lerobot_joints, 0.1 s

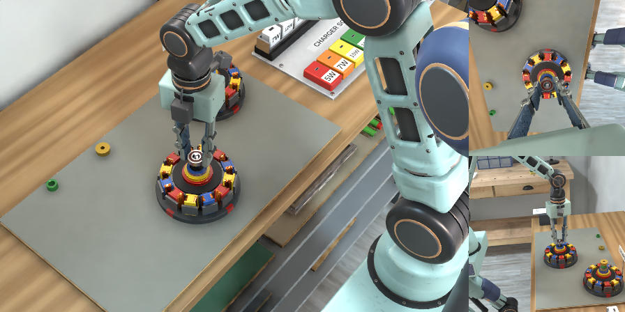R joints -2 19 4 113 -1 49 79, 460 40 127, 0 1 -100, -95 -30 0, 30. Torso joints 307. Base. Camera -117 623 1106, 41 -49 -77, -77 -64 0
{"j1.pos": -2.2, "j2.pos": 18.6, "j3.pos": 3.5, "j4.pos": 112.6, "j5.pos": -1.1, "j6.pos": 49.0, "j7.pos": 78.8, "grip.pos": 22, "t1.pos": 306.8, "forward.pos": 0.0, "left.pos": 0.0, "turn_left.pos": 0.0}

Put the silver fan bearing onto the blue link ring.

{"j1.pos": -2.1, "j2.pos": 18.6, "j3.pos": 3.5, "j4.pos": 112.6, "j5.pos": -1.1, "j6.pos": 49.0, "j7.pos": 78.8, "grip.pos": 33, "t1.pos": 306.9, "forward.pos": 0.0, "left.pos": 0.0, "turn_left.pos": 0.0}
